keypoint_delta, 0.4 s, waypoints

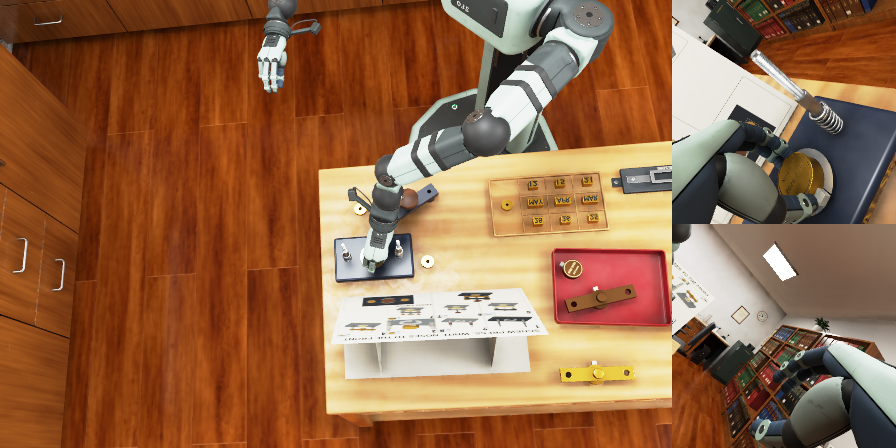R -309 1441 842, -7 67 -74, -21 -74 -64, 38, tips 12 14 104, 20 65 105, 5 65 105, -8 34 56. L -94 1591 462, -4 100 5, 27 -4 96, 36, tips 13 -15 104, 20 -64 105, 5 -63 105, -9 -36 47. Base. Camera 1637, -11 94 32, 99 11 0

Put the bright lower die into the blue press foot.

R500500500499497497501504503t500500500i500499500m500500500r500500500 L500502500497500487505499516t502473492i499514497m500514496r500500500 B500500500
